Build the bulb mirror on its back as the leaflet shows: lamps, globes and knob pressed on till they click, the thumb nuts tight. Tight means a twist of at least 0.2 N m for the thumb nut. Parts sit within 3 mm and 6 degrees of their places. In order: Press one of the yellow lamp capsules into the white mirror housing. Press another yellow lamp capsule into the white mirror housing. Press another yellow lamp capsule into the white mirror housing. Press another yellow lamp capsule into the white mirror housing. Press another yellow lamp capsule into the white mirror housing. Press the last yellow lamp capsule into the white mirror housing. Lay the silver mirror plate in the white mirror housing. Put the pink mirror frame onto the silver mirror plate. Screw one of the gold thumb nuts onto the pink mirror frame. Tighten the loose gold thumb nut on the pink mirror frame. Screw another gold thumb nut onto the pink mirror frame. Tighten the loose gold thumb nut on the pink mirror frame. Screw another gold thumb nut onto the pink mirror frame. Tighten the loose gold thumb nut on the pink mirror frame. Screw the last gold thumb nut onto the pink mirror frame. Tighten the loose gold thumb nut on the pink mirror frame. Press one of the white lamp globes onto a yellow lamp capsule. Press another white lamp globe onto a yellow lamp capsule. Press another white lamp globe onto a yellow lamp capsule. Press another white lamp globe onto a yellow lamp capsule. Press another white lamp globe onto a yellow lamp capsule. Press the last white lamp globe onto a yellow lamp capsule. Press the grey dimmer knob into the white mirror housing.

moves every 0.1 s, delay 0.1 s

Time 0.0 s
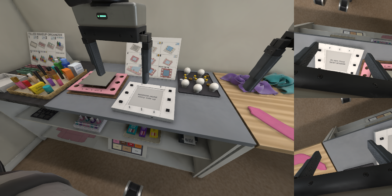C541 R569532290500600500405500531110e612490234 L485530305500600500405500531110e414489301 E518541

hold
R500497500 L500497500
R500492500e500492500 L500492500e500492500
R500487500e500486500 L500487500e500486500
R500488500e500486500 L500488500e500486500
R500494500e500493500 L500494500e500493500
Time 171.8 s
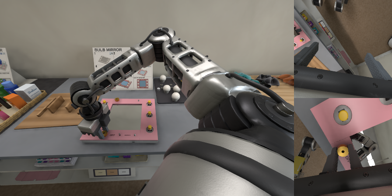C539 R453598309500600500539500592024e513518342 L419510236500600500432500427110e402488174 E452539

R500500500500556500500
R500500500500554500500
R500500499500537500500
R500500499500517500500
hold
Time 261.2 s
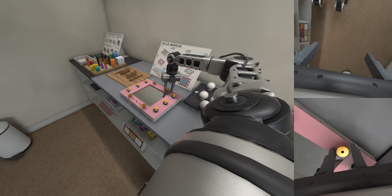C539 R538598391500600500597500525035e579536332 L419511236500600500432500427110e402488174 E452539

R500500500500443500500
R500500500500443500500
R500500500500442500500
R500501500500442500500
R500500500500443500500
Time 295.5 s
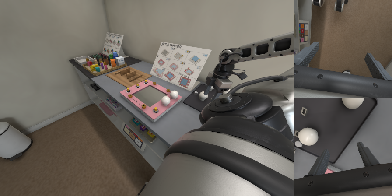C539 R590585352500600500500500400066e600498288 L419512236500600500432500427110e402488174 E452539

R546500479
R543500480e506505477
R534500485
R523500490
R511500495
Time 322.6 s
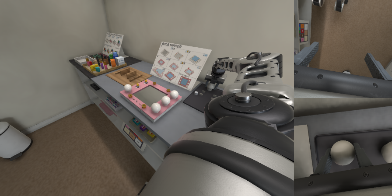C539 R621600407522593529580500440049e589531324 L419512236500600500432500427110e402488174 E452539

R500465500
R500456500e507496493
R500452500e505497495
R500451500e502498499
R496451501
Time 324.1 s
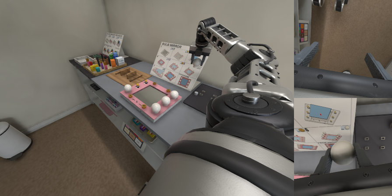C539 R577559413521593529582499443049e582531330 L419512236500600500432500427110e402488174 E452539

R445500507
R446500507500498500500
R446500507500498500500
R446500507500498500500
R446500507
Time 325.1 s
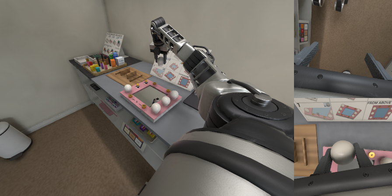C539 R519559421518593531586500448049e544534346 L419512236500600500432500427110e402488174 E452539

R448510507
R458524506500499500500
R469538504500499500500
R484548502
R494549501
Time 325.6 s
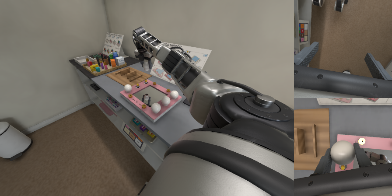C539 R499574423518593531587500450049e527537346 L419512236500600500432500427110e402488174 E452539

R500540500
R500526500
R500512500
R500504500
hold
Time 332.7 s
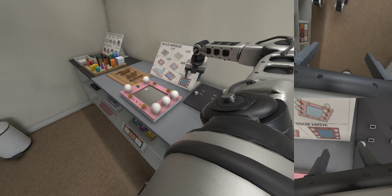C539 R583582401514596525587500451066e593520318 L419512236500600500432500427110e402488174 E452539

R553500486498500500500
R553500486
R552500487499500501500e508498488
R552500487499500501500e508504488
R552500487
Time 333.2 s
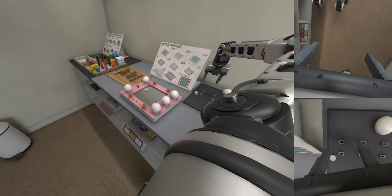C539 R612582393513596523587500451066e598517310 L419512236500600500432500427110e402488174 E452539

R552500486498500500500
R551500487
R547501488499500500500
R534505491
R520508495
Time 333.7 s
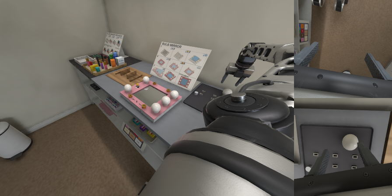C539 R637584386512597521587500451066e598521310 L419512236500600500432500427110e402488174 E452539

R508506498
hold
R500500500
hold
R500501500
R500507500
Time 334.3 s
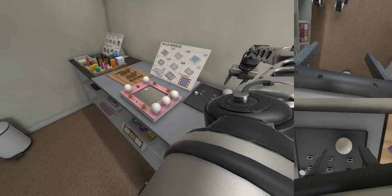C539 R638585386513597521587500451066e598522311 L419512236500600500432500427110e402488174 E452539

R500515500500501501500
R499522501
R499526500
R499525500
R500522500
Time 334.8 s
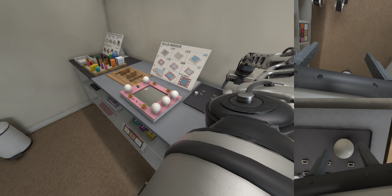C539 R638596386512597521587501450066e597527313 L419512236500600500432500427110e402488174 E452539

R501518500
R500514500
R500507500
R500502500
hold
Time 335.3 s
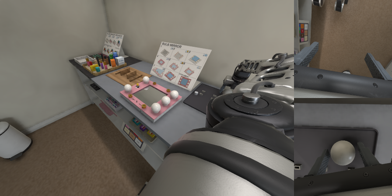C539 R638602386512597521587500450066e597529315 L419512236500600500432500427110e402488174 E452539

R500500500499500500460
R500500500499500500460
R499500500500500500460
R500500500500500500490
R500500500500500500490
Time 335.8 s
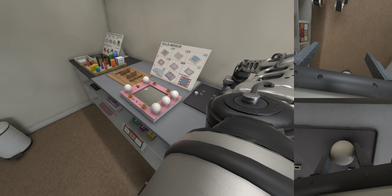C539 R638602386512597521587500450049e596529315 L419512236500600500432500427110e402488174 E452539

R500500500500500500490
R500500500
hold
hold
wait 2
R500490500
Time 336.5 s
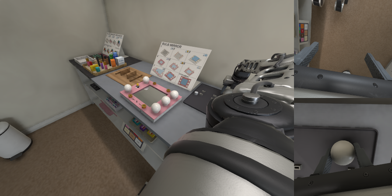C539 R638602386512597521587500450049e596529315 L419512236500600500432500427110e402488174 E452539

R499479500
R494468500
R485462502e506481486
R470468504e506481486
R457480506e504484489
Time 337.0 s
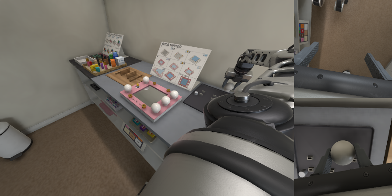C539 R631587387512597521586500450049e599521310 L419512236500600500432500427110e402488174 E452539

R449491507
R447497507
R447500507
R446501508
R446501508
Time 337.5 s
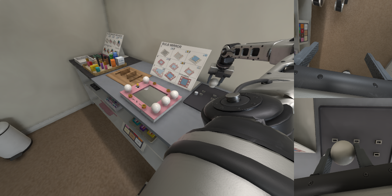C539 R604584391512597521586500450049e598516309 L419512236500600500432500427110e402488174 E452539

R446501507
R446500507e493508514
R446500508
R446500508
R447501507
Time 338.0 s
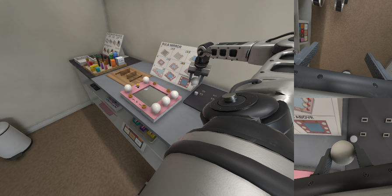C539 R572584396512597521586500450049e593520318 L419512236500600500432500427110e402488174 E452539

R447500507
R446500508
R446500508
R447500508
R447500507
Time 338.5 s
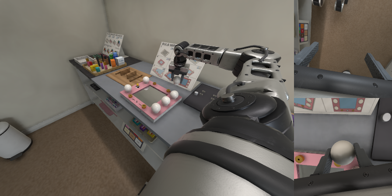C539 R543584400512597520586500450049e582532330 L419512236500600500432500427110e402488174 E452539

R446500507
R446500508
R446500508
R446500508
R446500507
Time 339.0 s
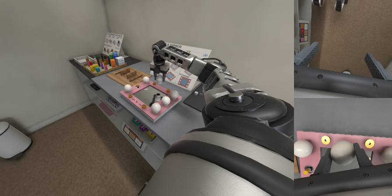C539 R514584405512597520586500450049e560545342 L419512236500600500432500427110e402488174 E452539

R446500507
R447500508
R448500508
R451500507
R464504504
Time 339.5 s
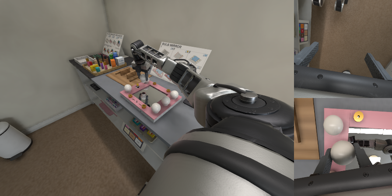C539 R490585408512597520586499450049e531545346 L419512236500600500432500427110e402488174 E452539

R479508503
R492507502
R498503501
hold
hold
R500507498
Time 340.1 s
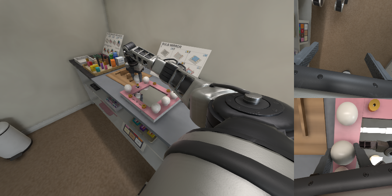C539 R484587409512597521587500450049e526545345 L419512236500600500432500427110e402488174 E452539

R499514497
R499517498
R500514500
R500509500
hold
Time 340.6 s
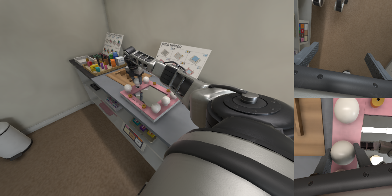C539 R484593408512597521586500450049e526548345 L419512236500600500432500427110e402488174 E452539

hold
hold
R500503500
R500506500
R500509500
R500511500
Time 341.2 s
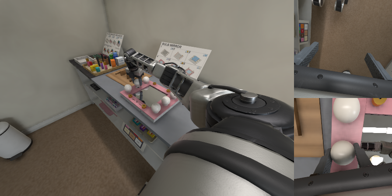C539 R484595408512597521586500450049e526549344 L419512236500600500432500427110e402488174 E452539

R500512500
R500512500
R500513500
hold
R499507499
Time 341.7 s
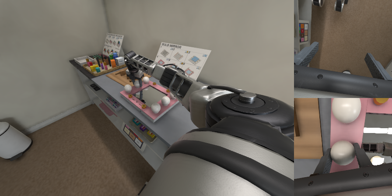C539 R484597409512597521586501450049e526550345 L419512236500600500432500427110e402488174 E452539

R499502499
R499500499
R499498499
hold
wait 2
R499499499500499500517
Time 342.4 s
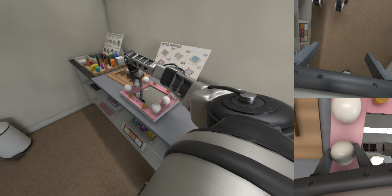C539 R484597408512597521586500450049e526549344 L419512236500600500432500427110e402488174 E452539

hold
R500500500
hold
hold
hold
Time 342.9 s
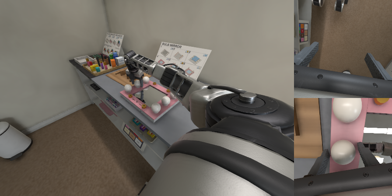C539 R484597408512597521587500450066e526549344 L419512236500600500432500427110e402488174 E452539

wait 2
R500490500
R501479500
R504466499500499500500
R510461498499497500496
R527472496498491501500
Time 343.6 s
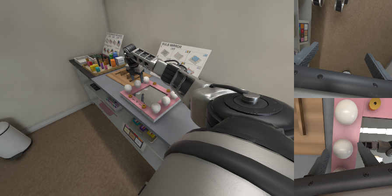C539 R487583408511597521589500454062e529545346 L419512236500600500432500427110e402488174 E452539

R544488494497484501496
R553499493496481501500
R554501493496480501497
R554501492496480501500
R554500492496481500497
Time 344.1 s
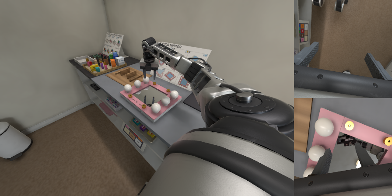C539 R512581404503598518599500483055e557544343 L419512236500600500432500427110e402488174 E452539

R554500492496481500500
R554501492496481500496
R554500492496481500500
R554500492496481500497
R554500492496480499500
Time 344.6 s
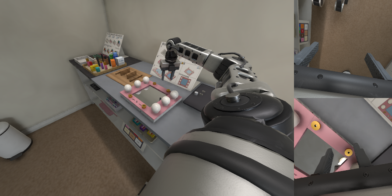C539 R540582400498599511598500519045e579535333 L419512236500600500432500427110e402488174 E452539

R554500492496480499496
R554500492497481499500
R555500492497481498497e516483484
R555500492497480498500e513489486
R554501492497480498497
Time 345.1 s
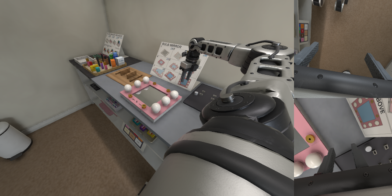C539 R569581395498600504585500552038e589525323 L419512236500600500432500427110e402488174 E452539

R552505492497482498500
R547510493497484498500
R531515496498489498500
R514517498499494499500
R503512499500498499500
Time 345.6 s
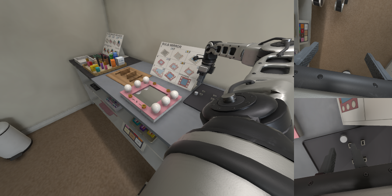C539 R589587392500600500570500571035e591523321 L419512236500600500432500427110e402488174 E452539

hold
R500500500
hold
R500502500
R499509500
R499519501
